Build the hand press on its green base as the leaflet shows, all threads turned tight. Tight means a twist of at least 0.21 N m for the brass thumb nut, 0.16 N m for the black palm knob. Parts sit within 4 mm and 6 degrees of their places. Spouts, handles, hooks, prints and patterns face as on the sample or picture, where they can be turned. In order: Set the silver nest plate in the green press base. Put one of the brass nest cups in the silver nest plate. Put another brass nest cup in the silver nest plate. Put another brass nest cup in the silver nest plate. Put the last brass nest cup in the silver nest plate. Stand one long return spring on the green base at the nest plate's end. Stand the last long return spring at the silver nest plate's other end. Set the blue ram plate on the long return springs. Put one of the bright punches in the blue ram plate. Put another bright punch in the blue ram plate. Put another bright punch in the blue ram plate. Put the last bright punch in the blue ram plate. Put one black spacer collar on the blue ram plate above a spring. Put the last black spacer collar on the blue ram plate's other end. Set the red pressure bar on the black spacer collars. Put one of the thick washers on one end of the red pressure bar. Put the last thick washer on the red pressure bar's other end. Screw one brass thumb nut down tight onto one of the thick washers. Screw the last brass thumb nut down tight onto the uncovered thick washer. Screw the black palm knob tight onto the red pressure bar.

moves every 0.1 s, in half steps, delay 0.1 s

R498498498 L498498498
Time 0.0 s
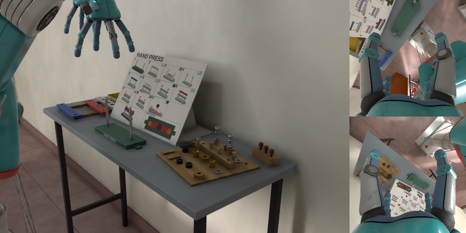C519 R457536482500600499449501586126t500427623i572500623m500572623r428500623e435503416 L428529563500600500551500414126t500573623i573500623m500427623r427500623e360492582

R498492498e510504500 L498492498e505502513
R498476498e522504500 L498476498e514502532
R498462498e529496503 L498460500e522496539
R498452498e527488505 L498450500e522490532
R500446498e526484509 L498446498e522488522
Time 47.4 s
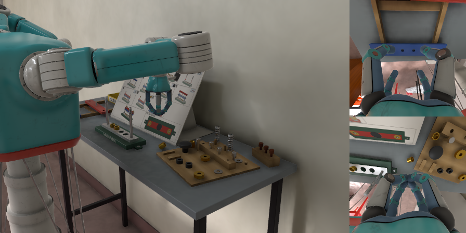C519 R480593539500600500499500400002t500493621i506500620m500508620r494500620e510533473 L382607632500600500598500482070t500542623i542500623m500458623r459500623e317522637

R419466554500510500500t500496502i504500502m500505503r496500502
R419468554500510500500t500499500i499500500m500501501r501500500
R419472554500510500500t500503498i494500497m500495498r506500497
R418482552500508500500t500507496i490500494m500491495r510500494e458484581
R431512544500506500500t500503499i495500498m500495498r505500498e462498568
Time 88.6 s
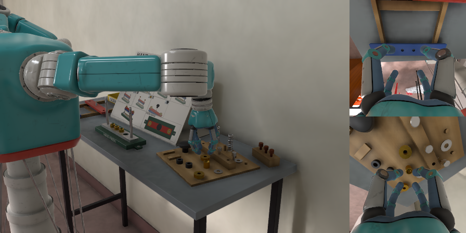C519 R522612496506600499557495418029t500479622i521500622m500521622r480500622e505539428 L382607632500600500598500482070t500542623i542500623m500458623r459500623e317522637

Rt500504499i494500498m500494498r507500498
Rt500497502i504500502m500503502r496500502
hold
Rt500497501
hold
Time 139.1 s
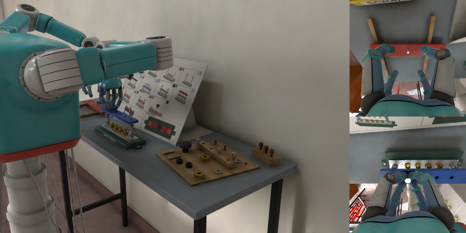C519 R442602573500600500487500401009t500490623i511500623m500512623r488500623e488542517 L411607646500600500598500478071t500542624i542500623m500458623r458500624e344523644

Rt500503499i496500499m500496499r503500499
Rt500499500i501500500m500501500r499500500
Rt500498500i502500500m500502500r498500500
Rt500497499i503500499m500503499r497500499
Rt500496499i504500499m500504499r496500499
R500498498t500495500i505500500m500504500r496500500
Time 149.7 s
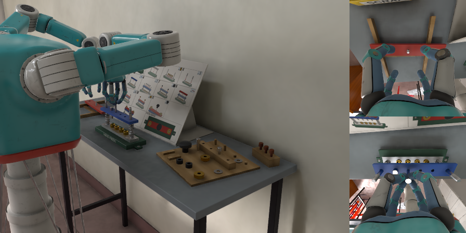C519 R446595567500600500487500401009t500490623i512500623m500513623r489500623e493538511 L411607646500600500598500478071t500542624i542500623m500458623r458500624e344524644

R500522500
R498524498
R498520498
R500516500
R500512500
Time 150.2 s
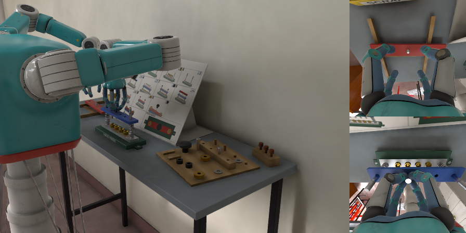C519 R446601567500600500487500401009t500490623i512500623m500513623r489500623e493542511 L411607646500600500598500478071t500542624i542500623m500458623r458500624e344524644

hold
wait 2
Rt500504498i494501497m500493497r507501497
Rt500499500i499500500m500499500r501500500
Rt500499500i501500500m500502500r498500500
Rt500498500i503500500m500503500r497500500
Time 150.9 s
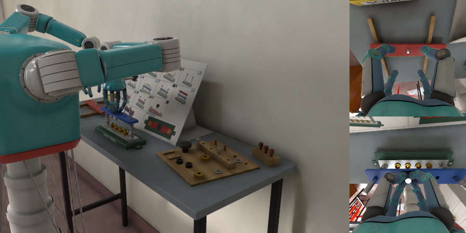C519 R446602567500600500487500401011t500489623i513500623m500513623r488500623e493542511 L411607646500600500598500478071t500542624i542500623m500458623r458500624e344524644

Rt500497500i504500500m500504500r496500500
Rt500494500i505500500m500505500r495500500
Rt500493500m500505500r495500500
Rt500494500m500505500r496500500
Rt500496500i502500500m500503500r498500500
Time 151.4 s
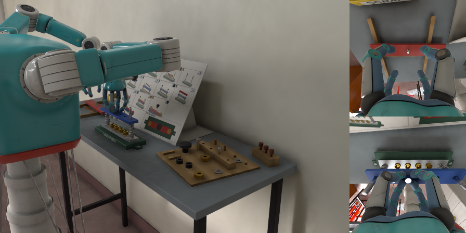C519 R446602567500600500487500401022t500483623i517500623m500518623r483500623e493542511 L411607646500600500598500478071t500542624i542500623m500458623r458500624e344524644

Rm500501500
R498492498t500501499i498500499m500498499r502500499
R498482498t500506498i493500497m500493497r507500497
R503464495t500509497i488500495m500488495r512500495
R510446490t500509497i488500495m500489495r511500495
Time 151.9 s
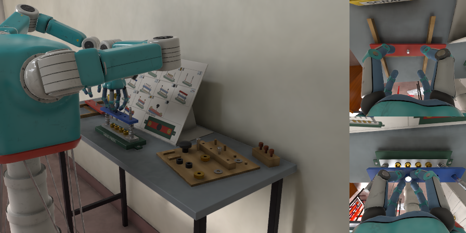C519 R447597566500600500487500401012t500487621i510500620m500512620r490500620e493540511 L411607646500600500598500478071t500542624i542500623m500458623r458500624e344524644

R532446478t500496502i507500503m500504503r493500503
R560462460e538472444
R580482448e549488426
R589500443e548500418
R589510441i502500500m500502500e545508412
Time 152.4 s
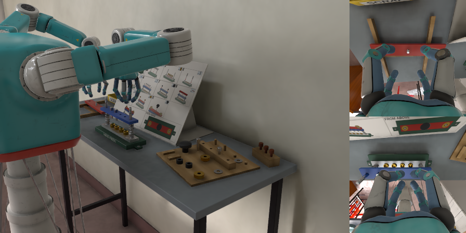C519 R466591554500600500487500401023t500482623i519500623m500518623r481500623e504535495 L411607646500600500598500478071t500542624i542500623m500458623r458500624e344523644

R587514443
R589512443
R589512443
R587512443
R587512443
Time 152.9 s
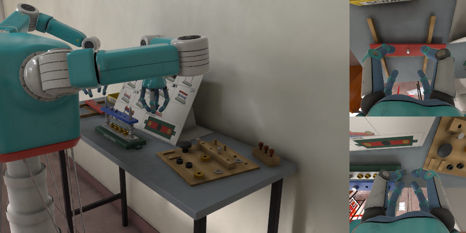C519 R491596538500600500487500401024t500481623i519500623m500519623r481500623e511538470 L411607646500600500598500478071t500542624i542500623m500458623r458500624e344523644

R589512443
R587512443
R587512443
R589512443
R589512443
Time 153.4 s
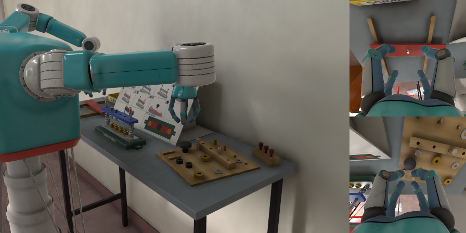C519 R516600521500600500487500401024t500481623i519500623m500519623r481500623e511539451 L411607646500600500598500478071t500542624i542500623m500458623r458500624e344523644

R587512443
R582514448e493500463
R571518454e495502474
R551520466e497506484
R529520480
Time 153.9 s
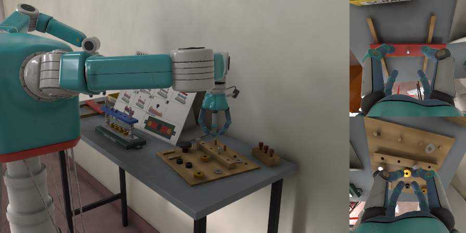C519 R533605510500600500487500401024t500481623i519500623m500519623r481500623e510540442 L411607646500600500598500478071t500542624i542500623m500458623r458500624e344523644

R513512492
R504504497
hold
hold
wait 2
R498508498
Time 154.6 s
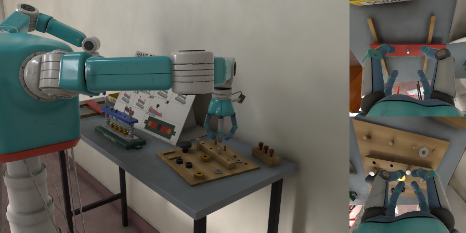C519 R535607509500600500487500401024t500481623i519500623m500519623r481500623e510541442 L411607646500600500598500478071t500542624i542500623m500458623r458500624e344523644

R495520497
R497528494
R499528496
R500524498
R498518500
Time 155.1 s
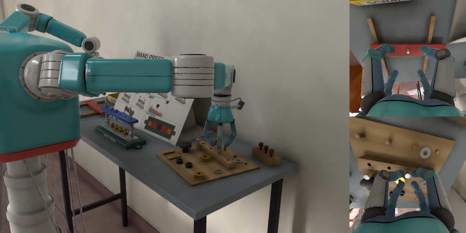C519 R535614508500600500487500401024t500481623i519500623m500519623r481500623e510544442 L411607646500600500598500478071t500542624i542500623m500458623r458500624e344523644

R498508500
R498502498
hold
Rt500505500i496500500m500496500r506500500
hold
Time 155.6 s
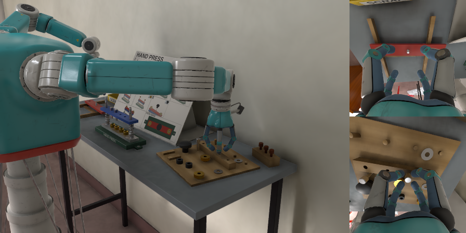C519 R535616508500600500487500401024t500482623i519500623m500519623r481500623e510545442 L411607646500600500598500478071t500542624i542500623m500458623r458500624e344523644

Rt500505500i495500500m500496500r506500500
Rt500505500i495500500m500495500r506500499
Rt500505500i495500500m500495500r506500499
Rt500505500i495500500m500495500r506500500
Rt500502499i497500499m500497499r503500499
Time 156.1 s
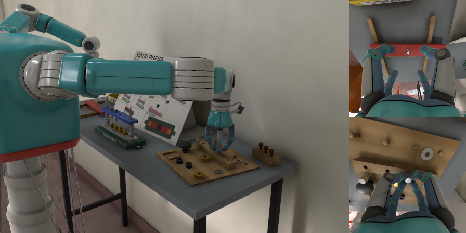C519 R535616508500600500487500401011t500489624i514500624m500514624r489500624e510545442 L411607646500600500598500478071t500542624i542500623m500458623r458500624e344523644

Rt500505496i492500495m500492495r508500495
Rt500509494i487500492m500487492r513500491
Ri486500492m500487492r514500491
Ri487500493r513500493
Rr512500493
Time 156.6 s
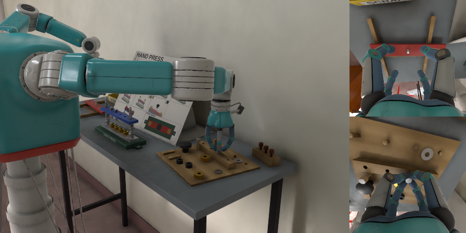C519 R535616508500600500487500401009t500490623i513500623m500512622r490500623e510545442 L411607646500600500598500478071t500542624i542500623m500458623r458500624e344523644

hold
Rm500488494
hold
R500490498
R500480498
R498468500
R496458501
R483454507
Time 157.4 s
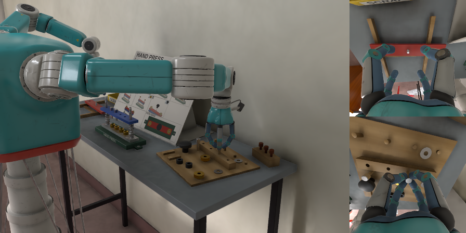C519 R535611508500600500487500401009t500490623i513500623m500512623r490500623e510542441 L411607646500600500598500478071t500542624i542500623m500458623r458500624e344523644

R461454520
R440458536
R421466547
R412474551
R410478552e506492542
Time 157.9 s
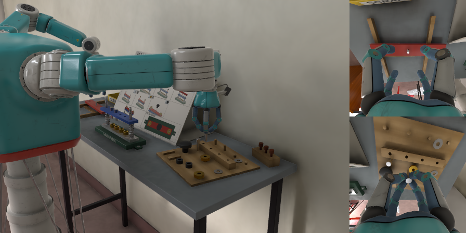C519 R520601517500600500487500401009t500490623i513500623m500512623r490500623e511539447 L411607646500600500598500478071t500542624i542500623m500458623r458500624e344523644

R410478552e506492552
R410478552e504494556
R410478552e502492563
R410478552
R410478552
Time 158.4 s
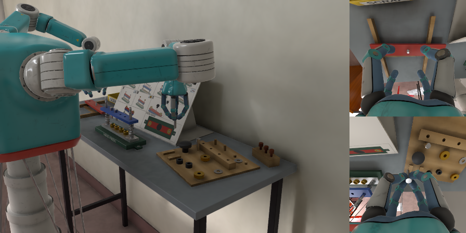C519 R496596532500600500487500401009t500490623i513500623m500512623r490500623e512537464 L411607646500600500598500478071t500542624i542500623m500458623r458500624e344524644

R410478552
R410478552
R412478553
R412478553
R410478552i486500492m501487493r511500494
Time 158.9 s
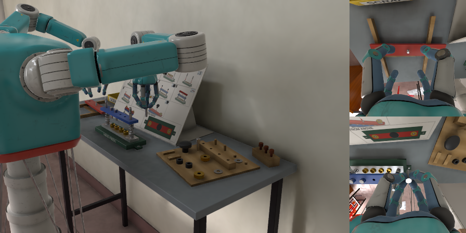C519 R469590549500600500487500401009t500490623i513500623m500512623r490500623e507535487 L411607646500600500598500478071t500542624i542500623m500458623r458500624e344523644

R416482548
R425490543500498500500
R445500531
R466508516
R485508507
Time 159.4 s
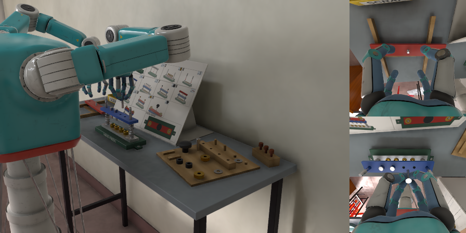C519 R452588559500600500488500401009t500490623i512500623m500512623r490500623e498534504 L411607646500600500598500478071t500542624i542500623m500458623r458500624e344523644

R494504503
R498500500
hold
hold
hold
R500506500
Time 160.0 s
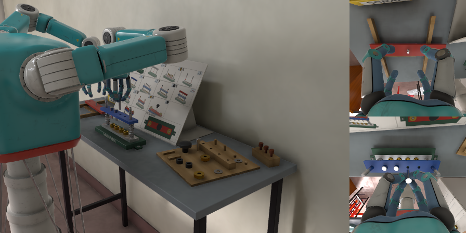C519 R451590560500600500488500401009t500490623i512500623m500512623r490500623e498534504 L411607646500600500598500478071t500542624i542500623m500458623r458500624e344523644

R498516500498500498500
R498516500
R500514500
R500512500
R500512498m501487493
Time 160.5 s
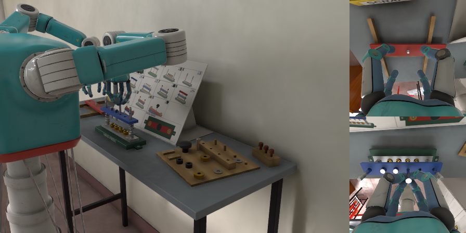C519 R451594560501600499488499401009t500490623i512500623m500512623r490500623e497537505 L411607646500600500598500478071t500542624i542500623m500458623r458500624e344523644

R498516498m501487493
R498522498m501487493
R498522500m501487493
R498520500m501487493
R500516498m501487493
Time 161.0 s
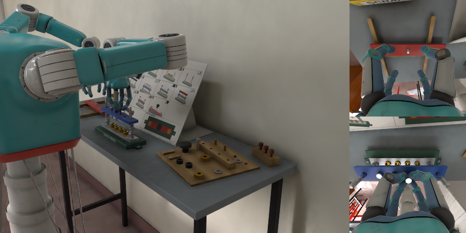C519 R451600560501600499488499401009t500490623i512500623m500512623r490500623e497540506 L411607646500600500598500478071t500542624i542500623m500458623r458500624e344523644

R500512498m501487493
Rm501487493
Rm501487493
Rm501487493
Rm501487493
Ri487501493m502487493r511501494
Ri487501493m502487493r511501494
Rt500506497i490500495m501490495r508500496
Rt500502499i496500498m500496498r503500498
Rt500499500i501500500m500501500r499500500
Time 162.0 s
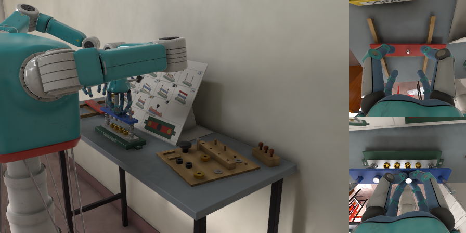C519 R451602560501600499488499401010t500489623i513500623m500513623r489500623e497541506 L411607646500600500598500478071t500542624i542500623m500458623r458500624e344523644

Rt500498500i502500500m500502500r498500500
Rt500497500i503500500m500503500r497500500
Rt500496500i503500500m500503500r496500500
Ri503500500m500503500
Rt500497500i501500500m500501500
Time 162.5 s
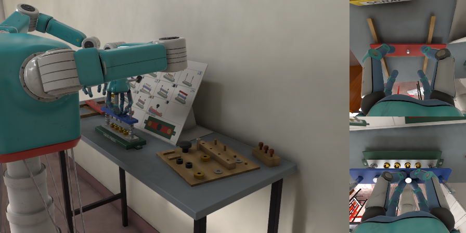C519 R451602560501600499488499401019t500485623i517500623m500517623r485500623e497541506 L411607646500600500598500478071t500542624i542500623m500458623r458500624e344523644

Rt500498500r499500500
R498488498
R500474498t500501500
R507454495t500499500r498500500
R519444490500502500500t500498500i502500500m500502500r497500500
R547452477500504500500
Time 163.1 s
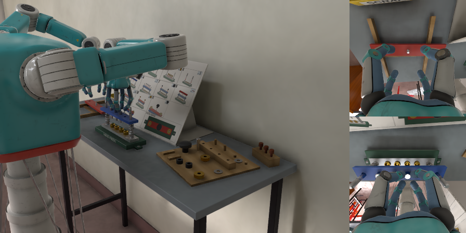C519 R452595559501600499487499401020t500484623i517500623m500517623r484500623e499537504 L411607646500600500598500478071t500542624i542500623m500458623r458500624e344523644

R575466464500506500500t500498500
R589486455500506500500
R591502454500506500500
R593510454500506500500
R593510454502506500500r499500500
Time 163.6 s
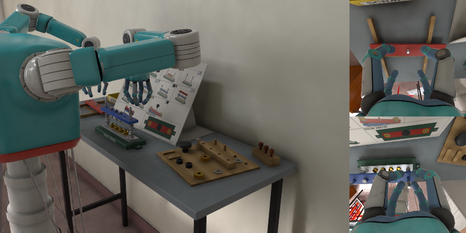C519 R474591549500600499482499402024t500481623i519500623m500519623r482500623e508536483 L411607646500600500598500478071t500542624i542500623m500458623r458500624e344523644

R593510454502506500500
R593508456500506500500e513498428
R593508456500506500500
R591510454500506500500
R591516454500506500500
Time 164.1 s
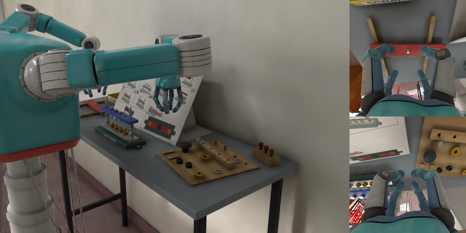C519 R500594536500600500476500403024t500481623i519500623m500519623r481500623e512537463 L411607646500600500598500478071t500542624i542500623m500458623r458500624e344523644

R588522459500506500500
R569536467500504498500
R547546477502504498500
R524540487
R509526494
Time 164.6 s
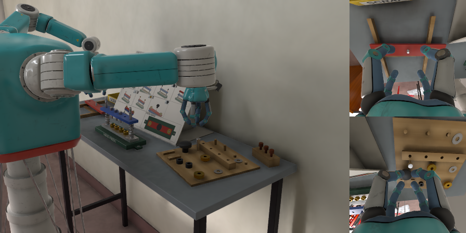C519 R520605527500600500472500404024t500481623i519500623m500519623r481500623e512542455 L411607646500600500598500478071t500542624i542500623m500458623r458500624e344523644

R500510498
R498500500
hold
hold
hold
R498510498
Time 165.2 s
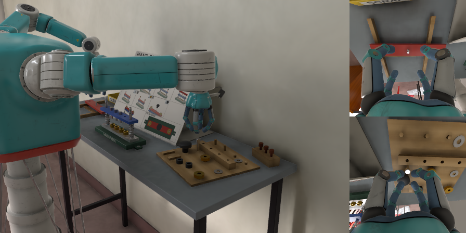C519 R520607527500600500472501404024t500481623i519500623m500519623r481500623e512543455 L411607646500600500598500478071t500542624i542500623m500458623r458500624e344523644

R498522498
R498528500
R498528500498500500500
R498524500
R500518498
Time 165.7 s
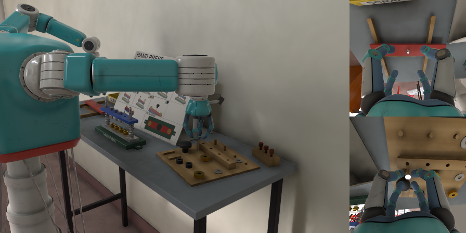C519 R520614527500600499472499404024t500481623i519500623m500519623r481500623e512547456 L411607646500600500598500478071t500542624i542500623m500458623r458500624e344523644

R500508498
hold
hold
Rt500504500i496500500m500496500r504500500
hold
Ri495500500m500495500r504500500
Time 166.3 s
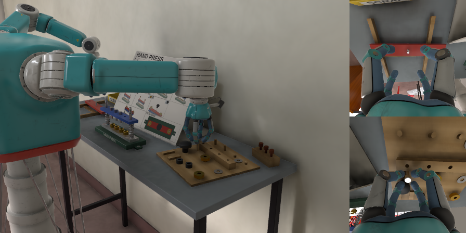C519 R520616527500600499472500404018t500485623i516500623m500516623r484500623e512547456 L411607646500600500598500478071t500542624i542500623m500458623r458500624e344523644

Rt500504500i495500500m500495500r504500500
Rt500504500i495500500m500495500r504500500
Rt500504500i495500500m500495500r504500500
Rt500501500i495500500m500499500r505500500
Rt500501499i497500498m500497498r503500499
Rt500505497i492500495m500491495r507500496
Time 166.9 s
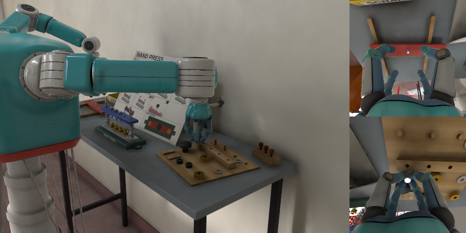C519 R520616527500600500472500404012t500487623i512500624m500513624r487500624e512547456 L411607646500600500598500478071t500542624i542500623m500458623r458500624e344523644

Rt500509496i487500493m500487493r512500493
Rt500509495i486500492m500486492r513500492
Rt500508496m500487493r512500493
Ri487500493
hold
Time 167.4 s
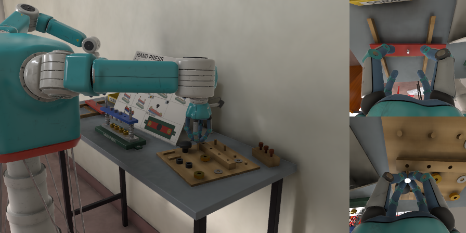C519 R520616527500600499472500404009t500489622i511500623m500511623r488500623e512547456 L411607646500600500598500478071t500542624i542500623m500458623r458500624e344523644

hold
R498488498
R498476498
R500462500
R498454500
R486442503
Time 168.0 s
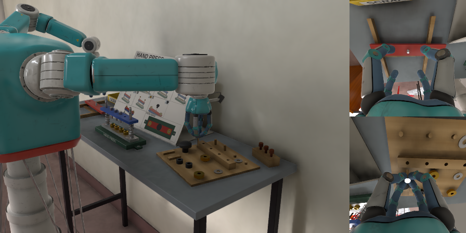C519 R520609527500600499472500404009t500489622i511500623m500511623r488500623e512544456 L411607646500600500598500478071t500542624i542500623m500458623r458500624e344523644

R471434509500498500500
R445440521500496500500
R422450529500494500500e498472531
R409464535500494500500
R405474536500494500500
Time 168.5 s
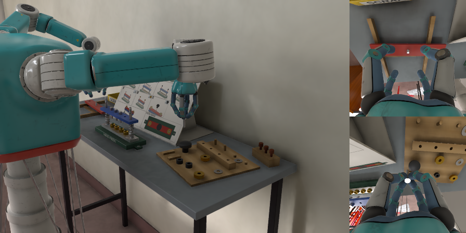C519 R503595534501600500475500403009t500489622i511500623m500511623r488500623e512537462 L411607646500600500598500478071t500542624i542500623m500458623r458500624e344524644

R405480536500494502500
R405480536500494502500
R403480537500492500500
R405478538500492500500
R405480538500494500500
